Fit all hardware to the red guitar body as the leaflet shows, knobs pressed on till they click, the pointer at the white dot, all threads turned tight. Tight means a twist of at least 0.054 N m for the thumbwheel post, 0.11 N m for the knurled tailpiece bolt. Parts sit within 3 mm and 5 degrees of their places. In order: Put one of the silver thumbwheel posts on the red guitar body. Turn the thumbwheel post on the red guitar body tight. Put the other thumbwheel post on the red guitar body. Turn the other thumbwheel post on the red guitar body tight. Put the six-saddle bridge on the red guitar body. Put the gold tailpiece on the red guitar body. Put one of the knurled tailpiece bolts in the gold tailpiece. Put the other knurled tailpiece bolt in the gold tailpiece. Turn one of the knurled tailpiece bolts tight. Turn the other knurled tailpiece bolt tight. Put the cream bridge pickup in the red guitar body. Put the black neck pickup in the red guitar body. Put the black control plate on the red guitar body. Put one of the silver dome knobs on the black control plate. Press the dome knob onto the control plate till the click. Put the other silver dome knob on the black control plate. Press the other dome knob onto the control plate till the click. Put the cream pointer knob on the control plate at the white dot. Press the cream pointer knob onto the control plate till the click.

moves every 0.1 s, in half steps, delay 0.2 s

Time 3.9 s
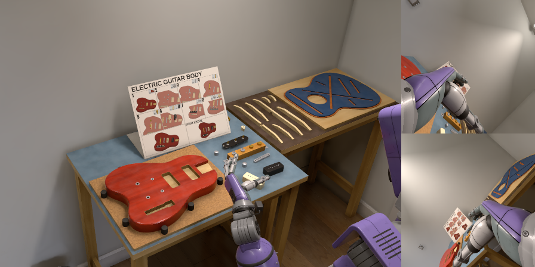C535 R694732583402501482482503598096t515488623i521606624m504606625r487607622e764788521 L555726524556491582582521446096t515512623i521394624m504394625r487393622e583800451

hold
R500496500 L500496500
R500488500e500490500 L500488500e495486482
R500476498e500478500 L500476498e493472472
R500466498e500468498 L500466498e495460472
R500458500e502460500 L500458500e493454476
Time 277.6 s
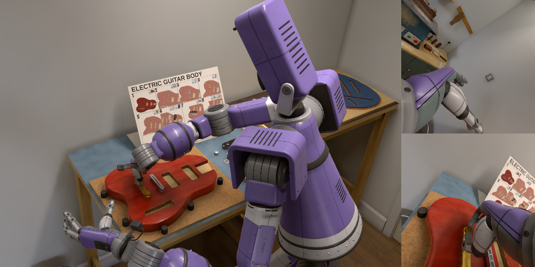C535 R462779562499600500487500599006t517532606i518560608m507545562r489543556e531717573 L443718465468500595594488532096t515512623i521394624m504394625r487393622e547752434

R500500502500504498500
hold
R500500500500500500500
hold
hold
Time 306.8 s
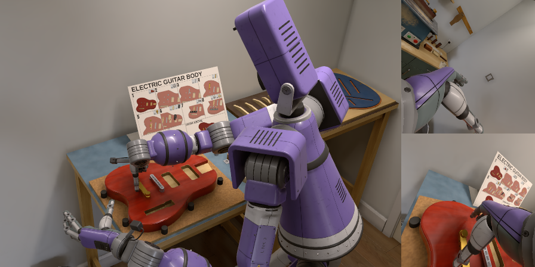C535 R462774562501600500494500600072t515488623i515605624m506544574r490540566e535727561 L443718465468500595594488531096t515512623i521394624m504394625r487393622e547752434

hold
R500502500
hold
hold
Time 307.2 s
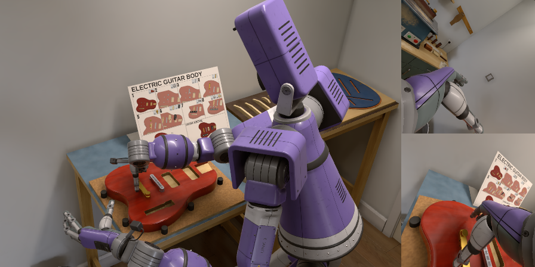C535 R462774562500600500494500600072t515488623i515605624m506544574r490540566e537729556 L443718465468500595594488531096t515512623i521394624m504394625r487393622e547752434

hold
R500484500t500508501i500497501
R500468500t500514502i500492502e495492512
R500460500t500516501i500489501e491488520
R500462500t500513500i500487500e491486520
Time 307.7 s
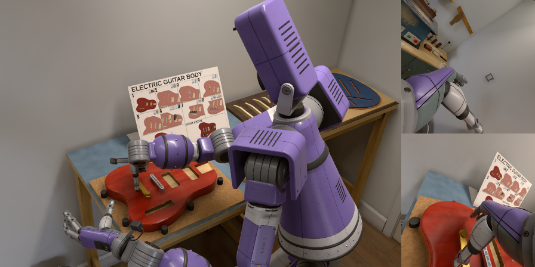C535 R462772562500600500494500600067t515492624i515604624m506544574r490540566e536729557 L443718465468500595594488531096t515512623i521394624m504394625r487393622e547752434

R500478500t500511500i500489500e493490512
R500492500i500488500
Ri500493500
Rt501512499i501491500m500500499r500500499
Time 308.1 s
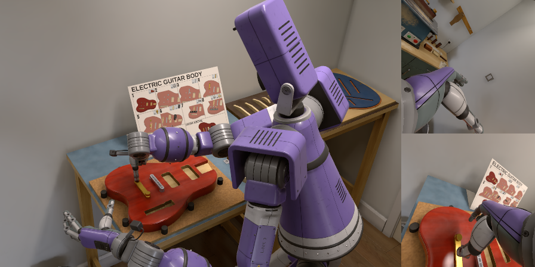C535 R462766562500600500494500600041t515510624i515587625m506544574r490540566e535727560 L443718465468500595594488531096t515512623i521394624m504394625r487393622e547752434

Rt500502500i500498500m500500501r500500501
Rt500503500i500496500
Rt500509499i501487499m500500499r500500499 B499500499
Rt499500500i500498500m500500499r499500500 B492499492
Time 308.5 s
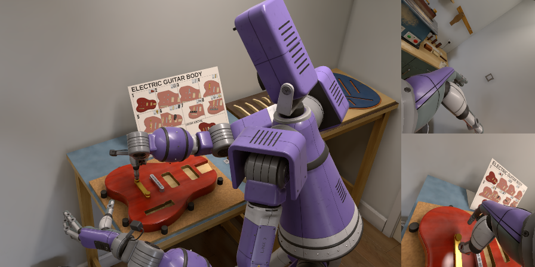C535 R462766562500600500494500600032t515515624i515580625m506544575r490540566e535727560 L443718465468500595594488531096t515512623i521394624m504394625r487393622e547752434

Rt500498500m501500500r499500500 B478498479
Rm500500501r500500501 B463498466
B451497455
B445497449
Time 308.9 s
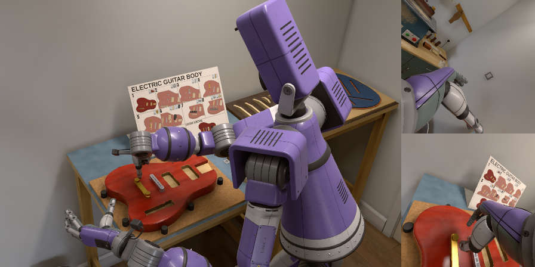C535 R469766566501600500498500600029t515517624i515577625m506544574r489540566e546727559 L446718469472500596595487527096t515512623i521394624m504394625r487393622e551752433

B443497447
B447498450
B456498458
B468498470
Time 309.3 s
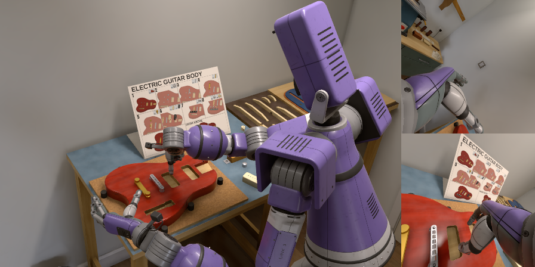C535 R501766572500600500513500599031t515515624i515578625m506544574r490540566e575727555 L464718480487500599598488513096t515512623i521394624m504394625r487393622e561752429

R496502502 B485499485
hold
hold
hold
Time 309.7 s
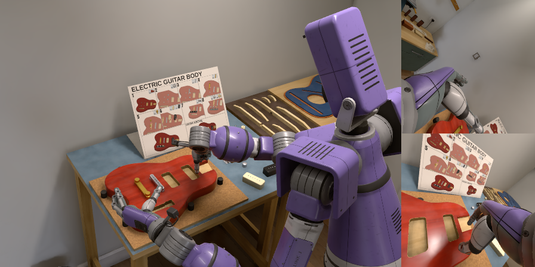C535 R517765574500600500521500598031t515515624i515578625m506544574r490540566e586727552 L472718485495499600599488505096t515512623i521394624m504394625r487393622e564752427

hold
hold
hold
hold
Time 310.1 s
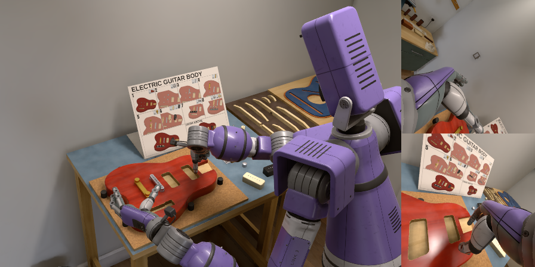C535 R516765574500600500521500598031t515515624i515578625m506544574r490540566e585727552 L472718485495499600599488505096t515512623i521394624m504394625r487393622e564752427

R506480504500490498500e507502520
R514460507500480498500e516506539
R520460511498472496500e524514537
R519472515498466494500e527522529
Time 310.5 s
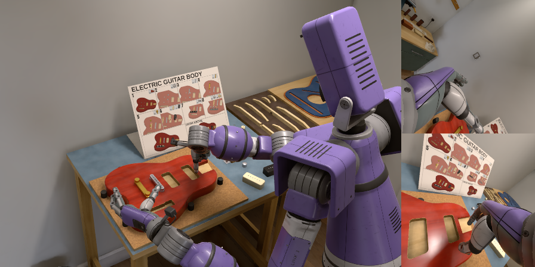C535 R517762574501600500516499599031t515515624i515578625m506544574r490540566e587727556 L471718485495499600599488505096t515512623i521394624m504394625r487393622e564752427

R519480517500464494500e530516539
R521484517500464494500e532504557
R521484519500464494500e533496563
R523490521500464494500e536500554
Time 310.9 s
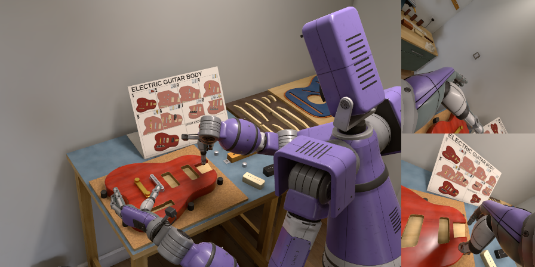C535 R522756578505600501487499599031t515515624i515578625m506544574r490540566e594730565 L472718485495499600599488505096t515512623i521394624m504394625r487393622e564752427

R523490521500464494500
R523492521500464494500
R523494523502464494500
R521494521502466496500
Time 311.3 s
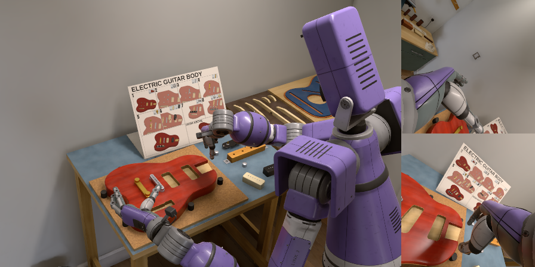C535 R527754582509600504460500592031t515515624i515578625m506544574r490540566e602731575 L472718485495500600599488505096t515512623i521394624m504394625r487393622e564752427

R513498513500478498500
R506500504
hold
hold
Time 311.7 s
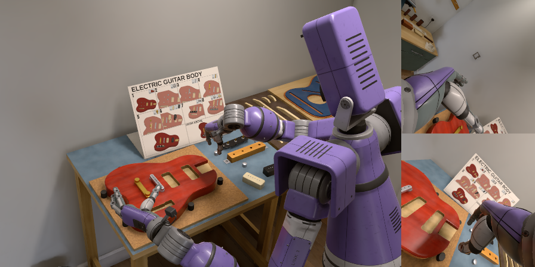C535 R530753586510599507445500584031t515515624i515578625m506544574r490540566e608732580 L472718485495500600599488505096t515512623i521394624m504394625r487393622e564752427

hold
R502502500500498498500
R506508498498492496500
R512516499494484492500
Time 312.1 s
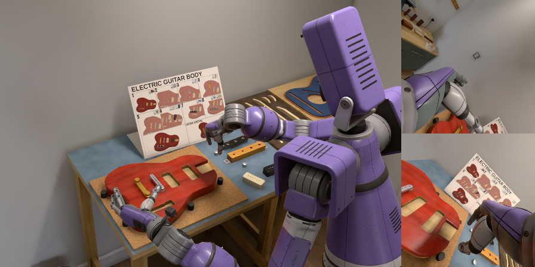C535 R531753585511599506445500583031t515515624i515578625m506544574r490540566e608732580 L472718485495500600599488505096t515512623i521394624m504394625r487393622e564752427

R520524499493476488500e522514505
R526532497489466485500e530522503
R532540495487458483500e538526504
R540540496487452485500e546526506
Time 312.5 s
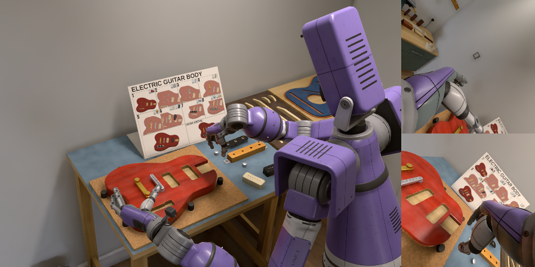C535 R536759584519598503428512569031t515515624i515578625m506544574r490540566e612735581 L472718485495500600599488505096t515512623i521394624m504394625r487393622e564752427

R546542496487444487500e554528504
R548538496486440489500e558528502
R550536496488436493500e562526503
R554534498490434500500e570524503
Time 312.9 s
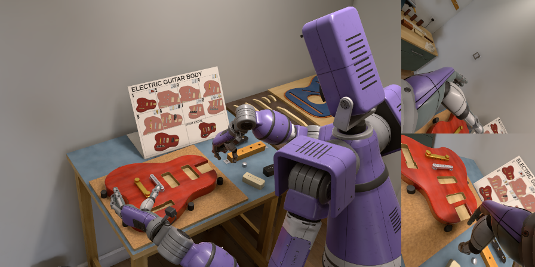C535 R545767583527596503410524536031t515515624i515578625m506544574r490540566e623740582 L472718485495500600599488505096t515512623i521394624m504394625r487393622e564752427

R556530498492432506500e574522501
R554524498496432510500e574518499
R552518500499432514500e572514497
R548510502503438518500e570508497
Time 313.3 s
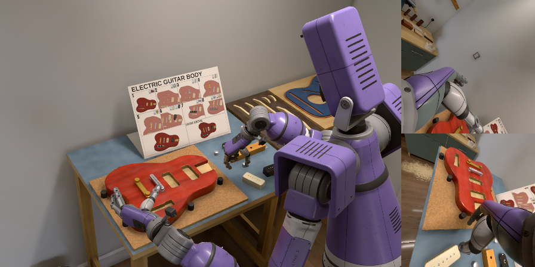C535 R556774583520597510403521486031t515515624i515578625m506544574r490540566e639745582 L472718485495500600599488505096t515512623i521394624m504394625r487393622e564752427

R544506502505442522500e568506497
R538502502507446522500e562502497
R534496501509452522500e556498496
R528492501511460522500e552496498
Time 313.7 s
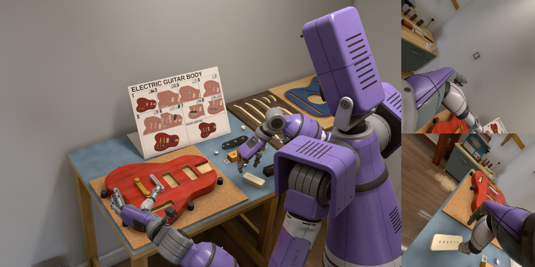C535 R565775583497598519417508445031t515515624i515578625m506544574r490540566e654747581 L472718485495500600599488505096t515512623i521394624m504394625r487393622e564752427

R524492501511466522500e546494498
R520492501509470518500e538494498
R516492501507476514500e528494497
R510494500506484510500
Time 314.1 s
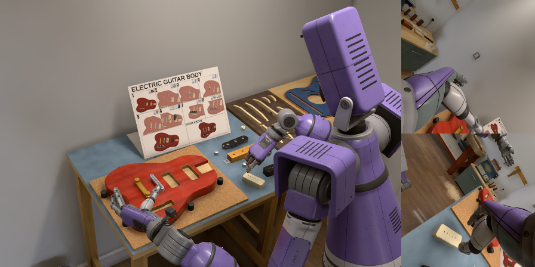C535 R570772584473594523436501423031t515515624i515578625m506544574r490540566e665745581 L472718485495499600599488505096t515512623i521394624m504394625r487393622e564752427

R506496500504492506500
hold
R500500500500498500500
hold
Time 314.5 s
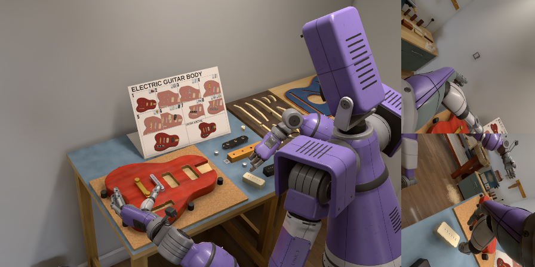C535 R571772584468592524441500420031t515515624i515578625m506544574r490540566e668745580 L472718485495500600599488505096t515512623i521394624m504394625r487393622e564752427

R500500500500500500500
hold
R500510500
R500524498
R500530498
